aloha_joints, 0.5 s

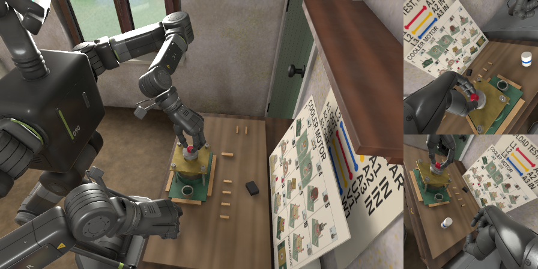R joints 119 81 -108 126 92 -58 11, 394 -274 164, -1 0 -100, 81 58 -1, 9, tips 17 30 106, 18 65 108, 6 43 74, -10 40 66, -21 39 59. L joints 104 28 -94 123 63 -77 80, 407 4 151, 0 0 -100, -94 34 0, 15, tips 15 -32 125, 23 -62 126, 6 -62 125, -10 -40 63, -22 -39 57. Torso joints 290. Base. Camera 546 -530 744, -13 70 -70, 99 15 -3
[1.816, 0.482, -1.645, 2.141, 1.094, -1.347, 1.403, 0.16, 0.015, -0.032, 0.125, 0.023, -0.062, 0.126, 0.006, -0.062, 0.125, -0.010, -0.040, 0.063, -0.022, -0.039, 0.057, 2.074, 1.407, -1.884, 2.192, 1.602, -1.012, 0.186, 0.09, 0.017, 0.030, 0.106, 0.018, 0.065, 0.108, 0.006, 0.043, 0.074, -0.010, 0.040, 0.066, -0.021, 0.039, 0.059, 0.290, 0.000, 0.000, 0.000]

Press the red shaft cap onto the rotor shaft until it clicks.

[1.822, 0.482, -1.639, 2.138, 1.103, -1.349, 1.398, 0.17, 0.015, -0.030, 0.124, 0.023, -0.064, 0.125, 0.006, -0.064, 0.125, -0.010, -0.040, 0.064, -0.021, -0.039, 0.058, 2.073, 1.406, -1.884, 2.192, 1.602, -1.011, 0.186, 0.09, 0.017, 0.030, 0.106, 0.018, 0.065, 0.108, 0.006, 0.043, 0.074, -0.010, 0.040, 0.065, -0.021, 0.039, 0.059, 0.290, 0.000, 0.000, 0.000]
